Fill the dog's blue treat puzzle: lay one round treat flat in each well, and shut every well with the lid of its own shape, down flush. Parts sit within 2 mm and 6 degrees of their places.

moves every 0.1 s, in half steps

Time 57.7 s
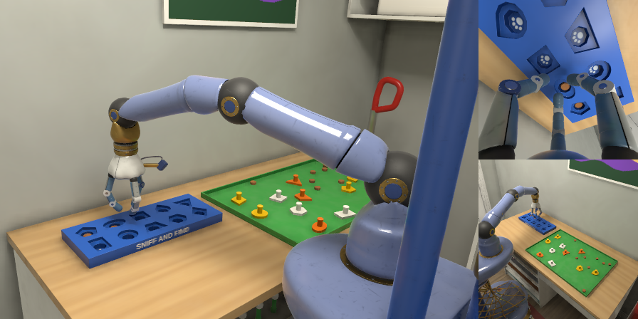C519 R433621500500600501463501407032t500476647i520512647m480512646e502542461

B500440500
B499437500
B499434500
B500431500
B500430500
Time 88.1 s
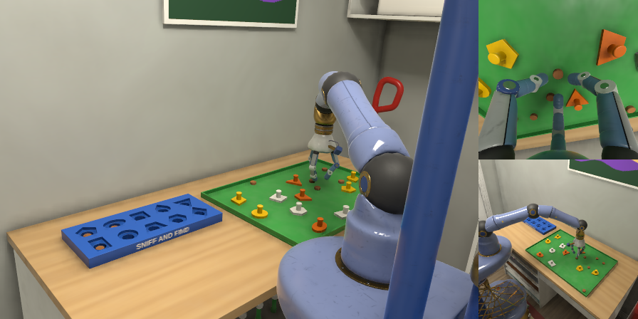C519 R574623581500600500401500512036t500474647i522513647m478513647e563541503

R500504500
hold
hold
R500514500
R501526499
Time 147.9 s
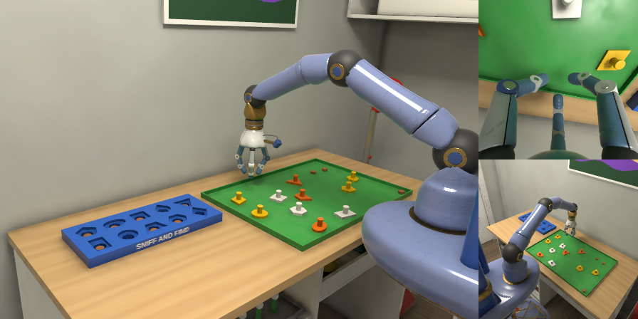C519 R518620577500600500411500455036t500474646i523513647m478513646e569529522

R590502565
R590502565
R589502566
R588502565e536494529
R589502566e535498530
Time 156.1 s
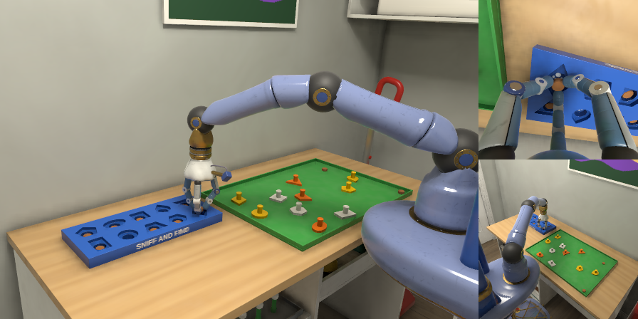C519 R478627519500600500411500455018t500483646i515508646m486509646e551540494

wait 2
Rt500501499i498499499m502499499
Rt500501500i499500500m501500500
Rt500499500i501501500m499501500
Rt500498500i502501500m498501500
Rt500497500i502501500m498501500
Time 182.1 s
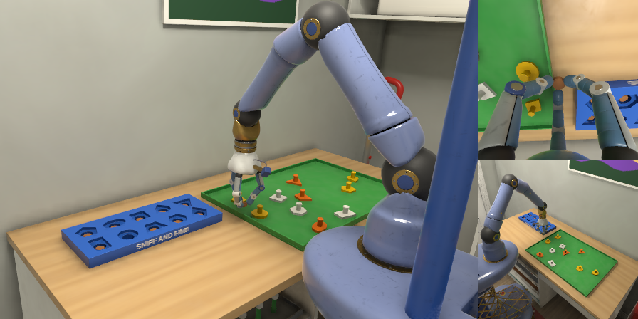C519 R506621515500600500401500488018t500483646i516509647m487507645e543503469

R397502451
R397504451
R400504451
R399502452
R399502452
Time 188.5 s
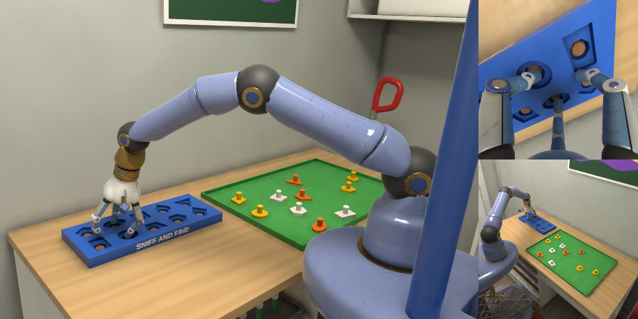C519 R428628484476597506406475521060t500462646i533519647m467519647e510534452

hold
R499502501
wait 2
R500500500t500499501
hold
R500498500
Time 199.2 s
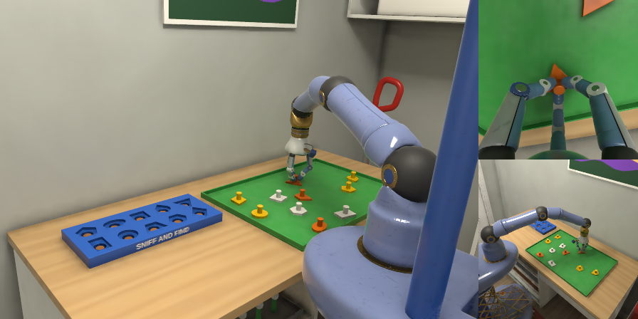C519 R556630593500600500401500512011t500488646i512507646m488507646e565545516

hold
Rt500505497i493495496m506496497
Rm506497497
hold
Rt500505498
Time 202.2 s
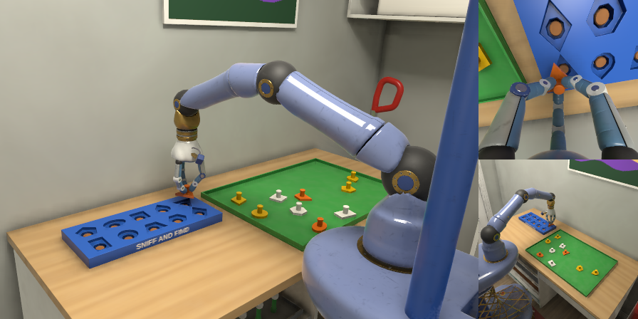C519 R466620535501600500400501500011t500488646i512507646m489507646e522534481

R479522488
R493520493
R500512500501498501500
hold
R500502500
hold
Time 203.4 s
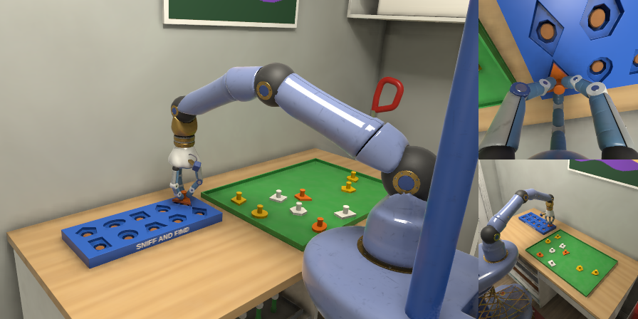C519 R465624533500600500400500501011t500488646i512507646m489507646e521536480

R504508499
R503508500
R500510500
R500512500
R500512500
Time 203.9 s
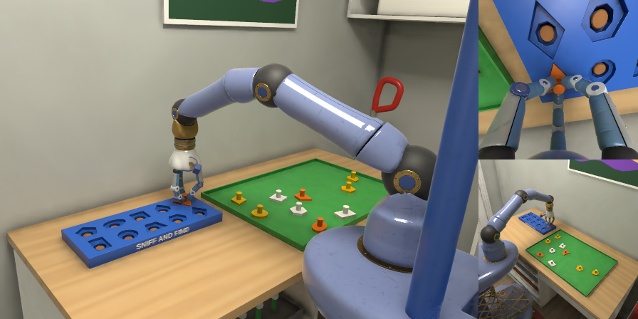C519 R466626533500600500400500502011t500487646i513507646m489507645e520536480

R500510500t500506497i491495495m506496497
R500508500t500505498i492496496m505497497
hold
R500504500i493496496
hold
Ri493495496m507496497
Rt500506497i492494496m508496496
Rt500505498i494496497m506497497
Rt500502499i498499499m502499499
R500502500t500499500i500501500m499500500
R500500500t500498500i501501500m499501500
R500500500t500498500i502501500m498501500
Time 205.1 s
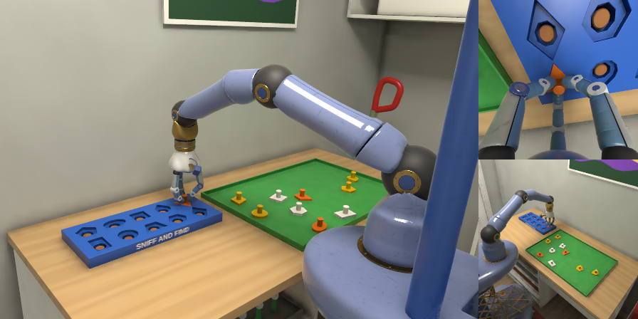C519 R466627533500600500400500502014t500486647i513508646m487507646e520536480

R500496500t500498500i502501500m498501500
R500490500t500493500i505503500m495503500
R500484500t500488500i509505500m490506500
R500480500t500486500i512507500m487507501
R500482500t500490500i509505500m491505501
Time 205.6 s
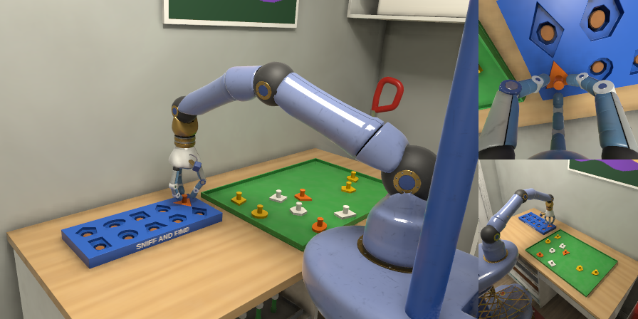C519 R466624533500600500400500502030t500477647i520512646m480511646e521535479

R500486500
R500482500
R500476500
R500480500
R501488501
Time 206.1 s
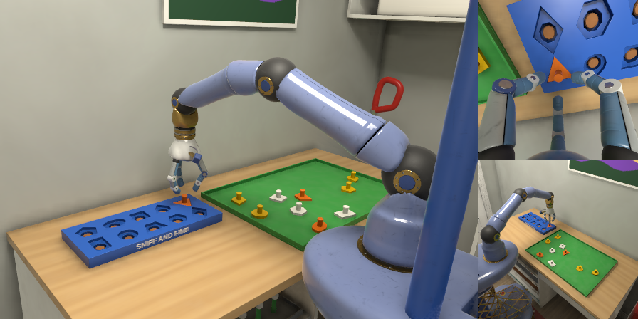C519 R466618533500600500400500502046t500469647i527516646m474515647e522532479

hold
R500500500
hold
hold
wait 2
B500497500
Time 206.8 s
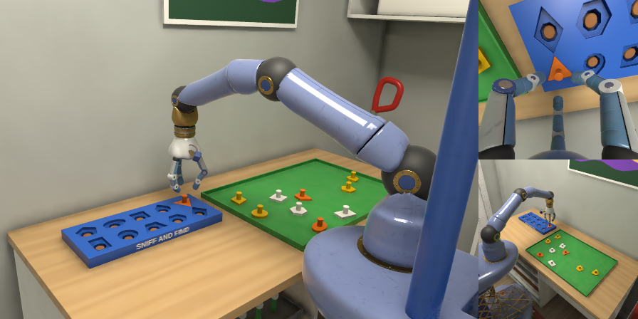C519 R466617533500600500400500502046t500469647i527516646m474515647e522532479

B500485500
B500470500
B500459500
B500454500
B500455500
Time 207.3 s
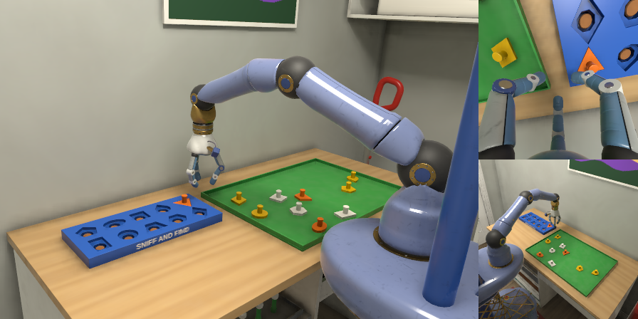C519 R479617545500600500400500502046t500469647i527516646m474515647e534532490

B500463500
B500476500
hold
hold
hold
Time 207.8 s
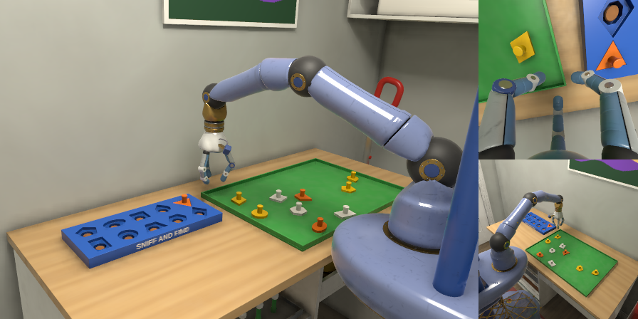C519 R485617551500600500400500502046t500469647i527516646m474515647e541532497

hold
hold
hold
R510502504500498500500
R521500509500496500500
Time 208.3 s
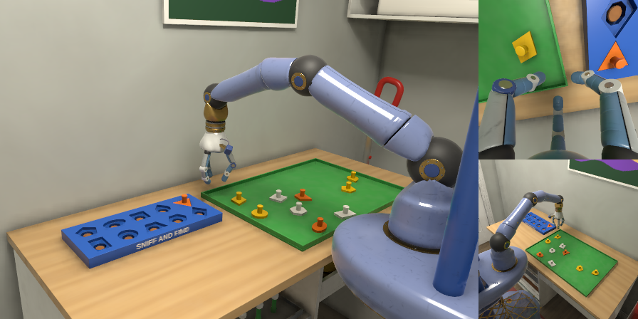C519 R487617551500600500400500501046t500469647i527516646m474515647e542532497

R539500518500492500500
R556500526500490500500
R571500533500486500500
R583500538500484500500
R593500542499482499500
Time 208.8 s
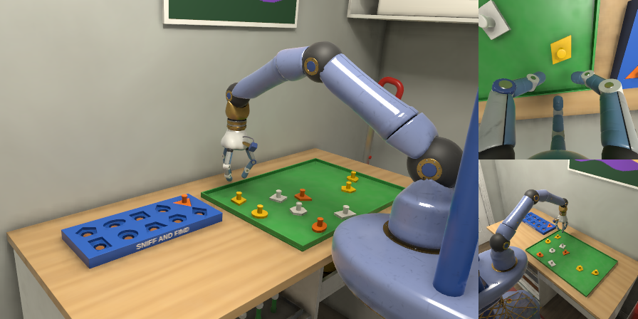C519 R504617559499600500401499489046t500469647i527516646m473515647e549524500

R598500545500480497500
R600502546500480497500
R600502546500480500500
R600502546500482500500
R601502545499482499500
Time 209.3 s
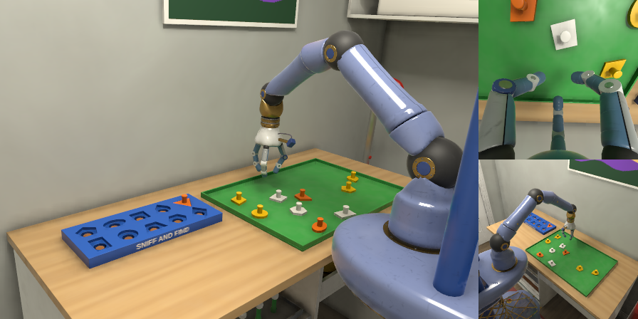C519 R528617570499600500404500473046t500469647i527516646m473515647e563517508

R600500546500480497500e543490522
R598502545501480499500e541492520
R598502545500482500500e546496525
R600502546500482500500
R600502546500480500500
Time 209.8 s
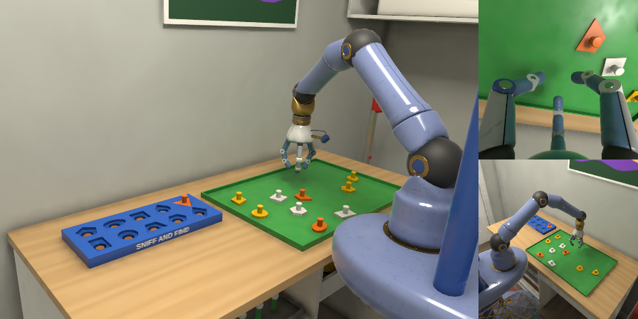C519 R557617584499600500411500455046t500469647i527516646m473515647e575516515

R601500545500480497500
R601502545500482497500
R598502545500482500500
R600502546500480500500
R601502545501480499500
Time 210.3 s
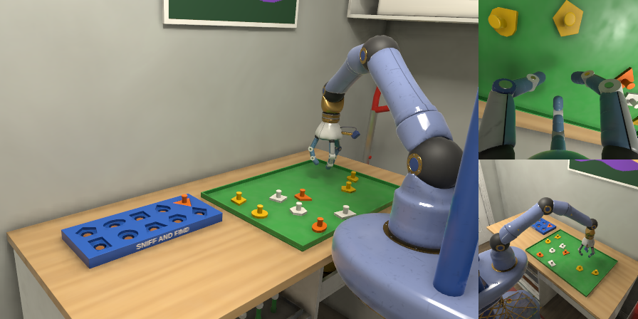C519 R584617596500600499421500439046t500469647i527516646m473515647e589520523

R600504543500482500500
R597504543500482500500
R590510542501482499500
R577516535501486499500
R556524526501490501500
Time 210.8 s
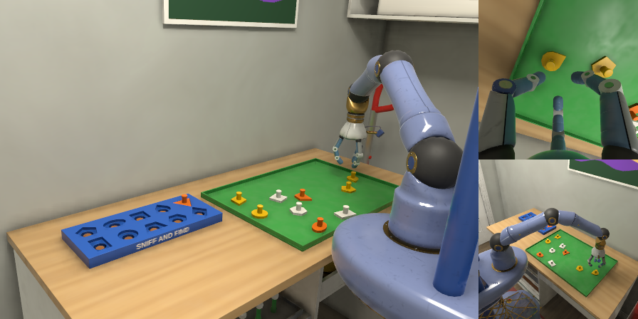C519 R607619606500600499431500428046t500469647i527516646m473515647e603529530

R537530516501492501500
R519528507501496499500
R506520503
R500512500
hold
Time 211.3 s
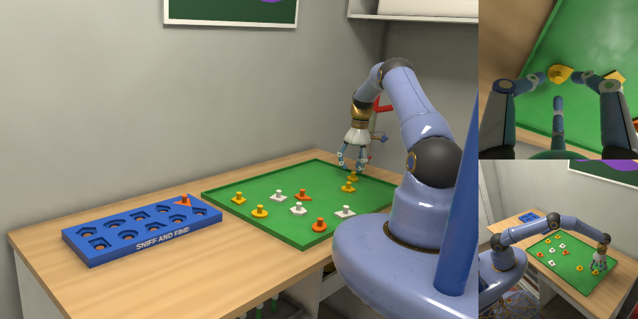C519 R611624608500600500433500426046t500469647i527516646m473515647e606533532

hold
hold
R500512500t500506500i496497500m505497500
R500522500t500511500i491495500m510495500
R500528500t500512500i490494500m511494500
R500526500501500501500t500512500i490494500m511494500
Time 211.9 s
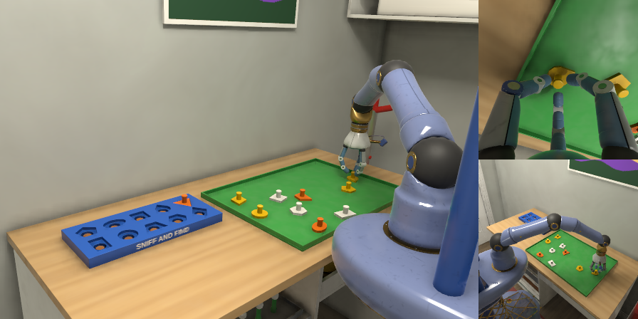C519 R611627608500600500433500426028t500479647i520511647m481511647e606535533

R500520500t500505500i490494500m505497500
R500514500t500505500i496498500m505497500e493504502
R500508500t500504500i495497500m504498500
Rt500503499i497498498m504497498
Rt500506497i493496496m508495495
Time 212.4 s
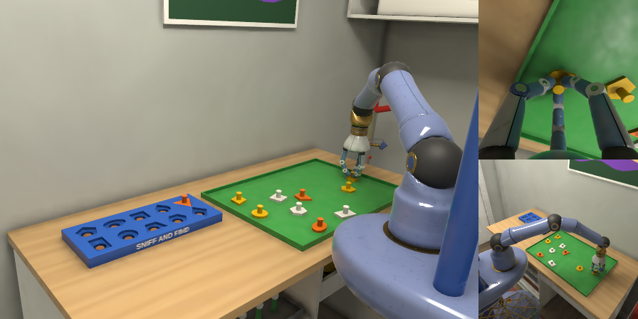C519 R611630608500600501433500426012t500486647i512507647m488507647e605536534

Rt500508495i490494493m511493493
Rm510494494
hold
Ri491495495
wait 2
R500492500
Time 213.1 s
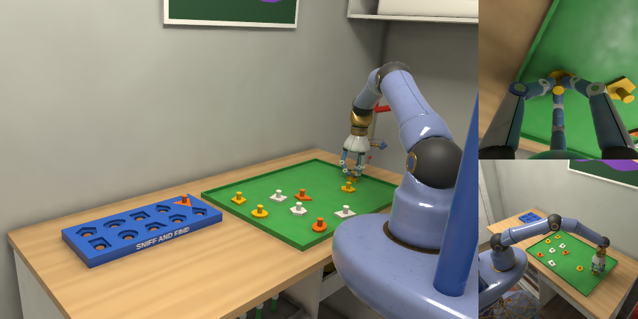C519 R611630608500600501433500426010t500487646i511506646m489506646e605536534

R500480500499500499500
R500464500
R500454500
R500450500
R500452500
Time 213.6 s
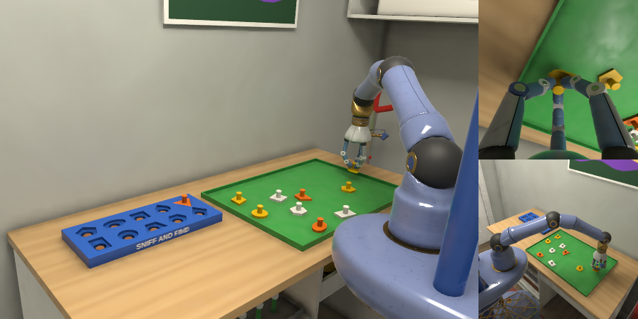C519 R611620608500600500433500426010t500487646i511506646m489506646e605532532

R499464501
R500478500
R500492500
hold
hold
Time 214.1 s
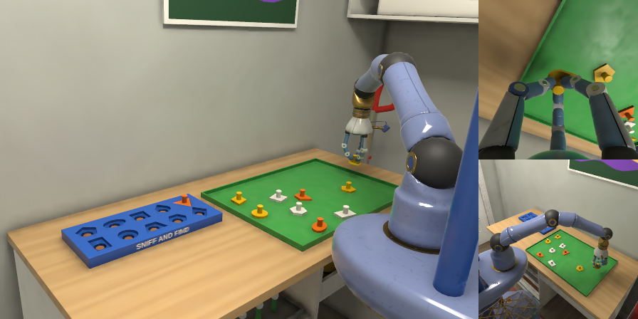C519 R611614608500600500433500426010t500487646i511506646m489506646e605530531

hold
B500503500
B500513500
B500527500
B500539500
B500546500
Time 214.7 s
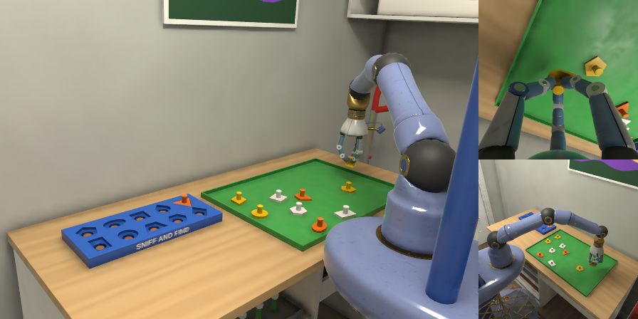C519 R605614603500600500433500426010t500487646i511506646m489506646e598530524

B500549500
B500547500
B500540500
B500529500
B500515500
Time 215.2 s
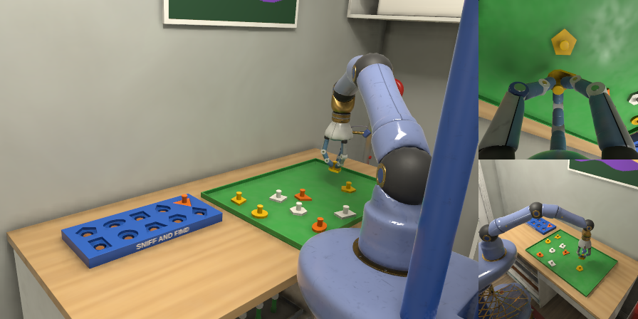C519 R587614586500600500433500426010t500487646i511506646m489506646e582530509

hold
hold
hold
hold
hold
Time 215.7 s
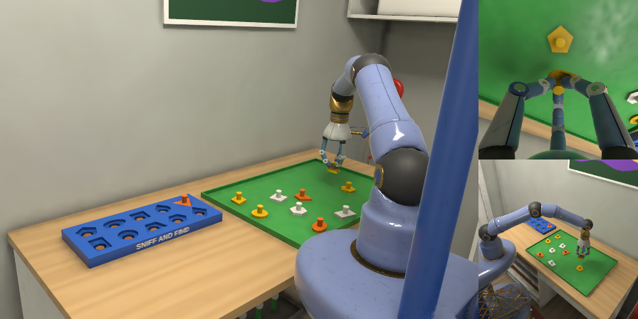C519 R587614585500600500433500426010t500487646i511506646m489506646e581530508

R494502497500504500500
R486502492500508500500
R471500486500514500500
R460500481500520500500
R451502475500528500500
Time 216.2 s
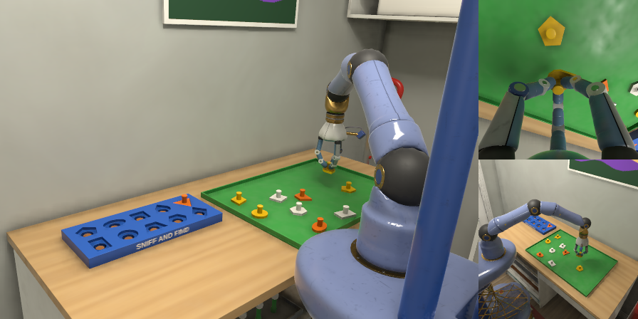C519 R581614583500600500426500433010t500487646i511506646m489506646e578527506

R441502471500532500500
R434502467500534500500
R430500466500536500500
R430500466499538501500
R429502465499538501500
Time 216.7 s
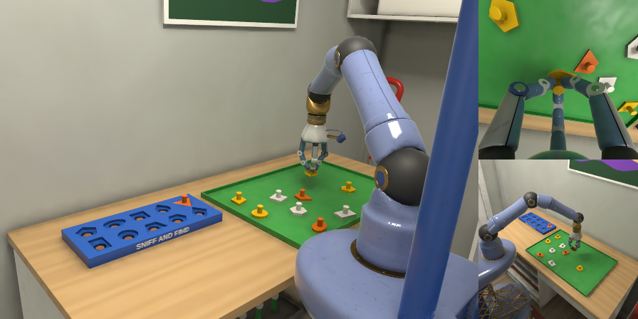C519 R564614575500600500408500460010t500487646i511506646m489506646e567520500

R429502465500538500500i492495496m510495494
R429502465500538500500
R430500466499538501500
R430502466499538501500
R429502467500536500500
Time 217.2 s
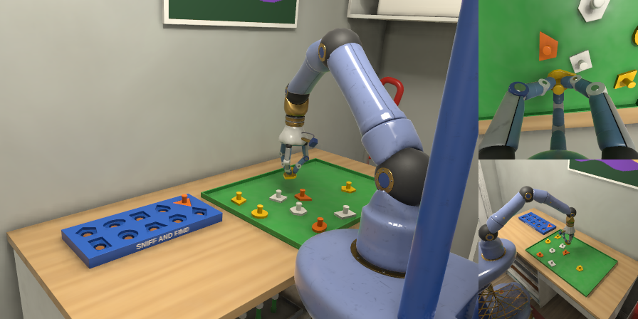C519 R545614565500600500400500495010t500487646i512506646m489507646e556516494

R429502465500538500500
R429500465500538500500
R430502466500538500500e456496471
R430502466499538501500e456500471
R430502466499536501500
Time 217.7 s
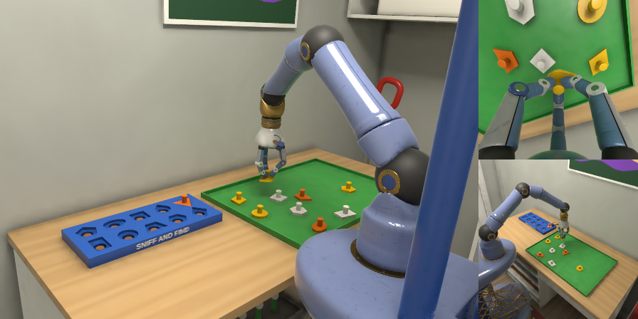C519 R526614556500600500405500530010t500487646i512506646m489507646e545515487

R429502465500536500500
R429502465500538500500
R430502466501538501500
R429502467501538501500
R429502465500538500500
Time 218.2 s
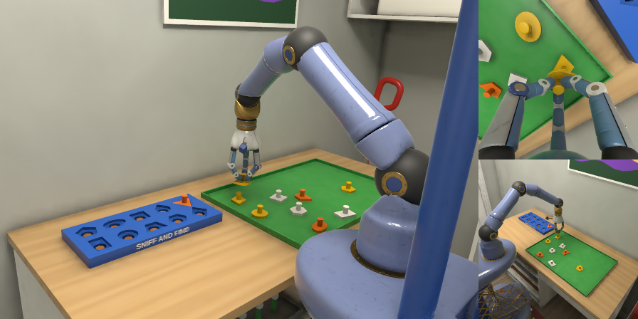C519 R509614548500600500418500558010t500487646i512506646m489507646e534516480

R429502465499538501500
R430502466500538503500i490496495m509495495
R430502466501538501500
R429502465500536500500
R429502465500536500500
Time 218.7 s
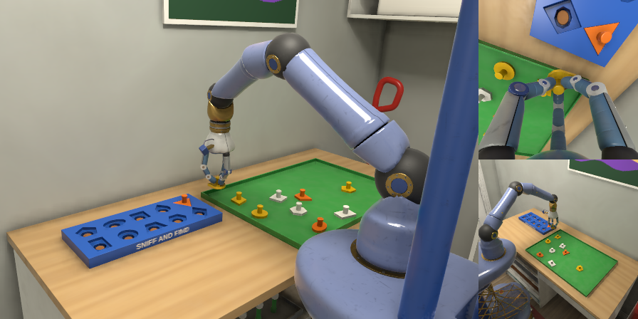C519 R490614539500600500443500583010t500487646i512507646m489507646e525520473

R430502466500538503500
R431504465500538503500
R429502465500538500500
R429504465500538500500
R430506466501538501500
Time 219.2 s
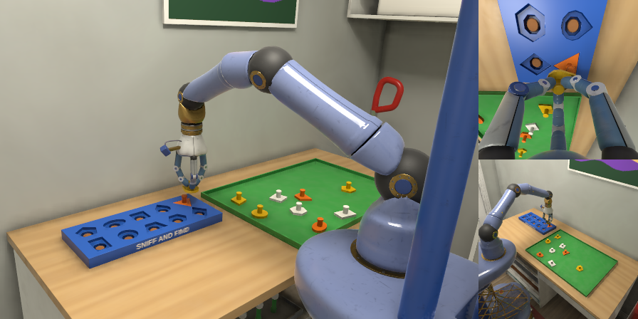C519 R471614529500600500475500597010t500487646i512507646m489507646e516527468

R431508467500538503500
R436514469500534503500
R446522473500530500500
R459530480500522500500
R473536488500514503500
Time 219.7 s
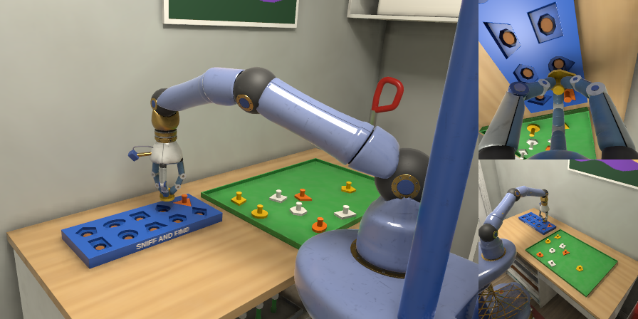C519 R454618521501600500508500600010t500487646i512507646m489507646e509538465

R487530496500508503500
R497522497
R500512500
hold
hold
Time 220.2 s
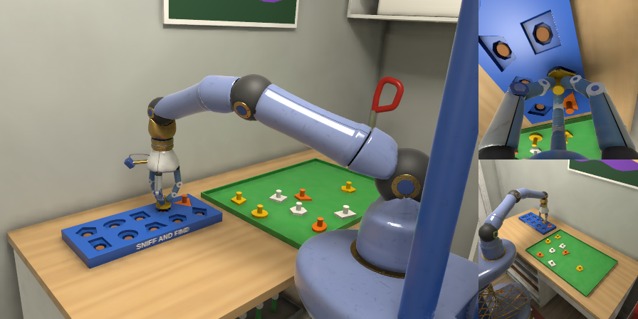C519 R452623520500600500511500599010t500487646i512507646m489507646e508541466

R500504500500502500500
R499506499500506500500
R499506499500506500500
R499506499500506500500
R500508500
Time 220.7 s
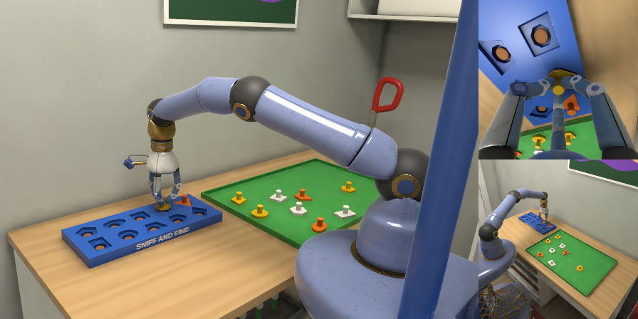C519 R452624520500600500516500599010t500487646i512507646m489507646e508541466

R500508500
R500510500
R500512500
R500512500
R500510500
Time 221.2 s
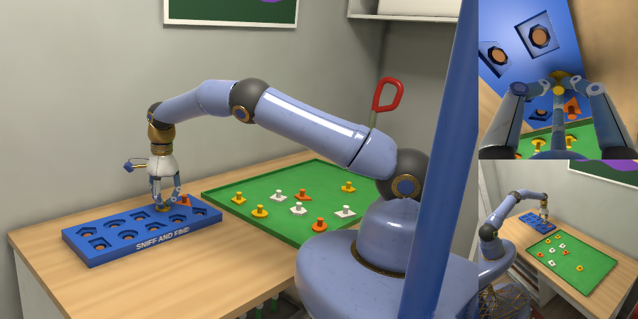C519 R452626520500600500516500599010t500487646i512507646m489507646e508542466

R500508500
hold
Rt501507497i491495495m508494496
hold
hold
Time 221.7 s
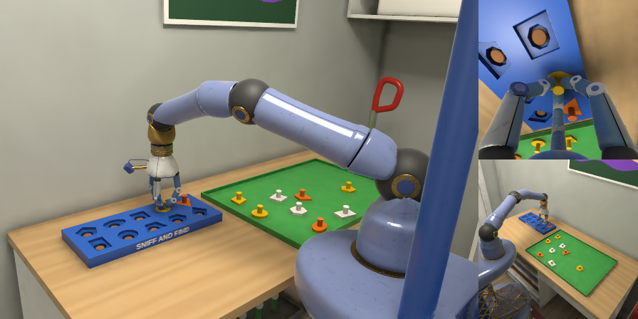C519 R452627520500600500516500599010t500487646i511507646m488507646e508543466

Rt500504498i495497497m505497497
R500500500503500500500t500500499i500500501m501500500
Rt500499500i501501500m499501500
R501498499t500499500i501501500m499501500
R500496500t500498500i502501499m498501499
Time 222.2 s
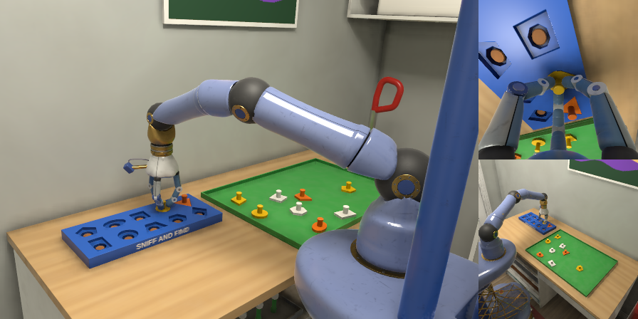C519 R452626520500600501516499599014t500486646i513508646m487508646e508542465

R500490500t500497500m498501500
R500484500t500491500i507504500m492504500
R503478500t500486501i512507501m488507501
R513472504499496499500t500488501i511506501m489506501e506482494
R524470509499490499500m493504500
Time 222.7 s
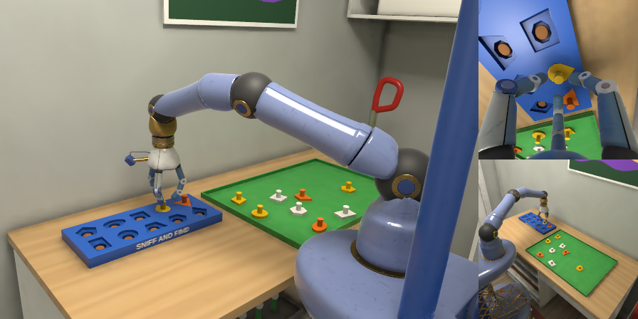C519 R453620521500600501514499599041t500471647i524514647m476514647e508539464

R547476518500482500500t500497500
R568484527500476500500i502501500
R587490534499470499500
R595496536499466499500m499500500
R598500536500464497500
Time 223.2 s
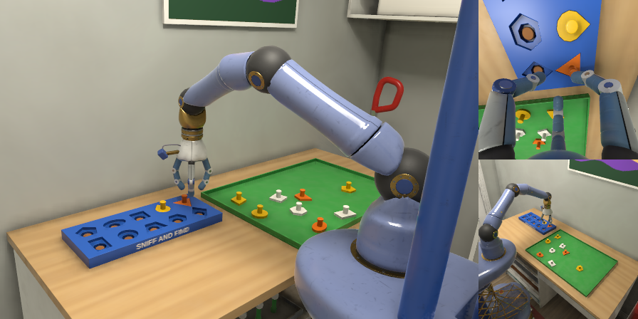C519 R474617528499600500488500599046t500469647i527515647m474515646e516526466

R598500536500464497500
R597500538499464499500
R598500539499464499500e540470522
R600502538500466497500
R600502538500466497500
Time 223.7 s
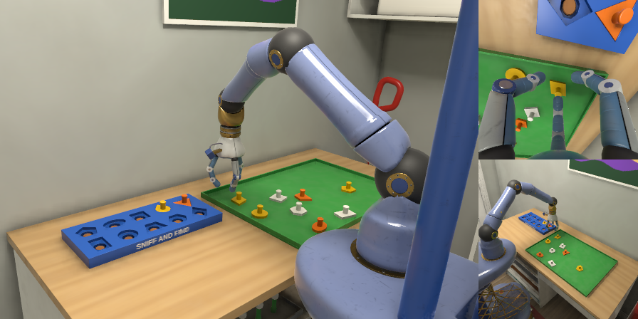C519 R500617538500600501457499590046t500469647i527516647m473515647e527517472

R598500536500464500500
R598502536500464500500
R597502538500464497500
R598500539500464497500
R600502538499466499500
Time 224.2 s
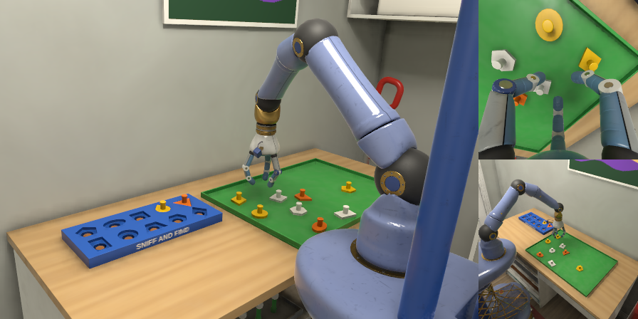C519 R526617548500600501429499571046t500469647i527516647m473515647e541512480

R600502538499466499500
R597502538501464499500
R595504536501464499500
R588510532499468499500
R575516528499472499500e533510526
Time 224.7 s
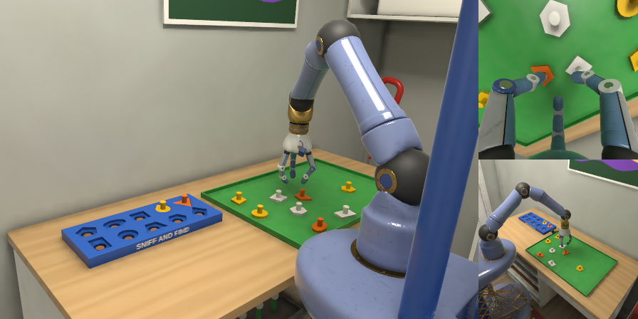C519 R549617557500600500412500548046t500469647i527516647m473515647e554512489

R556522520500480500500e522512521
R537528513500488500500
R519528507501494499500
R506520503
R501512499
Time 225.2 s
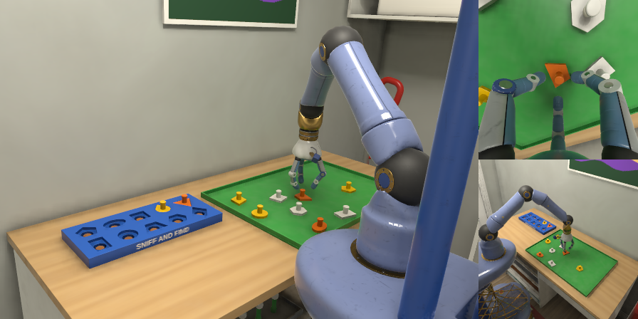C519 R558623560500600501407500537046t500469647i527516647m473515647e558515494

R500506500500500500500
hold
hold
R500502500500498500500t500503500i497498500m502499500
R500504500499494501500t500509500i492496500m507496500
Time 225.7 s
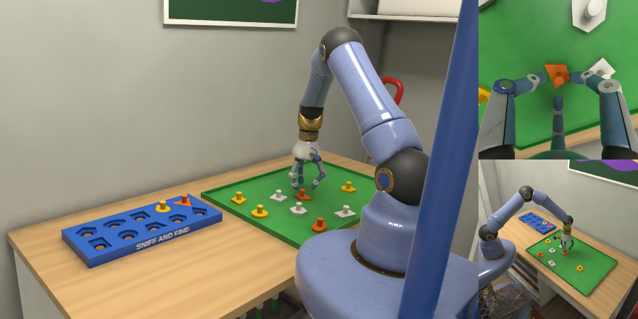C519 R558624560500600500407500536043t500471647i526515647m474515647e558515494

R500506500499488501500t500512500i489494500m510494500
R499508501500484500500t500512500i489494500m510494500
R496514501500480500500t500511500i489494500m511494500
R497520500500476500500t500503499i496498498m504498499
R500522500500484500500t500506497i492495496m508496496
